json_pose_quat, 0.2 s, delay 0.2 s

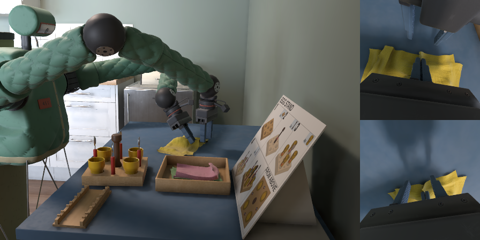R 812 52 51, -2 2 -100, -26 -96 -1, 52. L 753 65 31, 59 -16 -79, -27 -96 -1, 2. Base. Camera 994 -1276 419, -21 95 -22, 98 22 2
{"right": {"position": [0.812, 0.052, 0.051], "rotation": [0.008, -0.991, 0.132, 0.011], "gripper": 0.052}, "left": {"position": [0.753, 0.065, 0.031], "rotation": [0.041, 0.937, -0.128, 0.323], "gripper": 0.002}, "base": [0.000, 0.000, 0.000]}

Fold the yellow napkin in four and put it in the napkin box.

{"left": {"position": [0.737, 0.070, 0.039], "gripper": 0.005}}
